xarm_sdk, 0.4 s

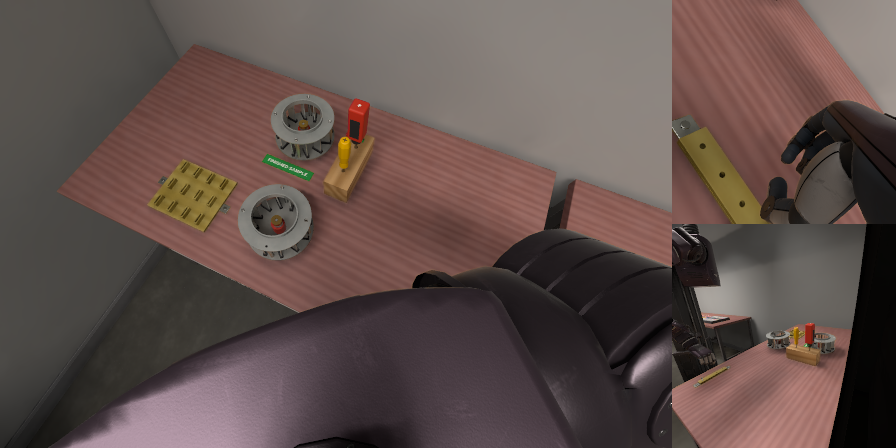R 63 -261 74, 0 1 -100, 90 -44 0, 7, tips 14 25 90, 15 53 92, 6 36 62, -8 34 56, -18 33 50. Base. Head -20 67. Camera 103 -23 786, 37 -13 -92, -34 -94 0
arm.set_servo_cartesian([63.0, -260.9, 73.7, -179.9, -0.3, 63.7])
arm.set_gripper_position(74)
arm.move_thumb(14.2, 25.3, 90.4)
arm.move_index(14.7, 53.3, 92.0)
arm.move_middle(5.7, 36.3, 62.3)
arm.move_ring(-7.9, 34.0, 55.5)
arm.move_little(-17.7, 32.6, 50.1)
base.move(0.0, 0.0, 0.0)
head.move(-19.7, 67.0)

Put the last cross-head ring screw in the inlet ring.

arm.set_servo_cartesian([25.4, -290.5, 36.3, -180.0, -0.1, 59.8])
arm.set_gripper_position(76)
arm.move_thumb(14.2, 25.1, 90.5)
arm.move_index(14.7, 53.4, 92.0)
arm.move_middle(5.7, 36.3, 62.4)
arm.move_ring(-7.9, 34.0, 55.6)
arm.move_little(-17.4, 32.7, 49.5)
